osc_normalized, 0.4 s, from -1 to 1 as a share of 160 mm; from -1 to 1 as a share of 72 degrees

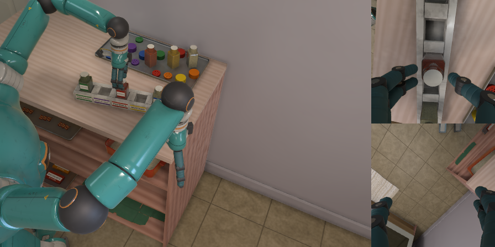R 510 -252 1150, 0 0 -100, 0 100 0, 126, tips 0 -75 146, 12 74 147, -12 74 147. L 477 245 994, 0 -1 -100, 49 87 -1, 47, tips 0 32 145, 12 -32 147, -12 -32 146. Base. Camera 302 -768 1947, 27 59 -76, 94 -33 8

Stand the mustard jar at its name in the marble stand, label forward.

[0.000, 0.000, 0.000, 0.000, 0.000, 0.000, -1.00, 0.000, 0.000, 0.000, 0.000, 0.000, 0.000, 0.000, 0.000, 0.000, -0.001, 0.002, 0.224, 0.000, 0.000, 0.000, 0.24, 0.000, 0.000, 0.000, 0.000, 0.000, 0.000, 0.000, 0.000, 0.000, 0.000, 0.000, 0.000]
